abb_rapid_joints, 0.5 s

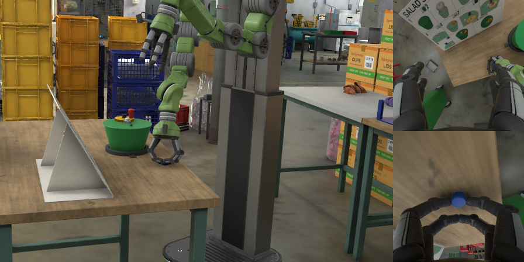R joints -41 24 13 48 159 76 69, 520 188 7, 26 23 -94, -66 75 0, 21, tips 18 -18 131, 18 20 130, -18 6 130, -18 -6 130. L joints 5 12 78 39 53 -139 87, 631 248 370, 34 3 -94, -72 -63 -28, 126, tips 18 74 147, 18 -74 147, -18 -74 147, -18 74 147. Torso joints 792. Base. Camera 1699 1610 572, -66 -71 -23, -74 67 5
T_ROB_R: MoveAbsJ [-41.2,23.8,12.5,48.1,158.9,75.7,68.8], vmax, fine, tool0;
T_ROB_R: g_MoveTo 21.1;
T_ROB_R: Set_thumb [18.4,-17.6,130.9];
T_ROB_R: Set_index [18.4,19.5,130.3];
T_ROB_R: Set_middle [-18.4,6.1,130.2];
T_ROB_R: Set_ring [-18.4,-5.7,130.3];
T_ROB_L: MoveAbsJ [5.2,11.6,78.0,38.6,53.1,-138.6,87.5], vmax, fine, tool0;
T_ROB_L: g_MoveTo 126.1;
T_ROB_L: Set_thumb [18.4,74.0,146.6];
T_ROB_L: Set_index [18.4,-74.1,146.5];
T_ROB_L: Set_middle [-18.4,-74.1,146.5];
T_ROB_L: Set_ring [-18.4,74.1,146.5];
Set_torso [791.9];
Set_base [0.0,0.0,0.0];

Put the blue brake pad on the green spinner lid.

T_ROB_R: MoveAbsJ [-41.2,22.1,14.8,50.4,157.4,79.5,68.1], vmax, fine, tool0;
T_ROB_R: g_MoveTo 5.4;
T_ROB_R: Set_thumb [18.4,-9.6,126.9];
T_ROB_R: Set_index [18.4,7.8,125.1];
T_ROB_R: Set_middle [-18.4,-4.4,123.6];
T_ROB_R: Set_ring [-18.4,4.8,123.6];
T_ROB_L: MoveAbsJ [5.1,11.6,78.1,38.6,53.1,-138.7,87.5], vmax, fine, tool0;
Set_base [0.2,0.0,0.0];
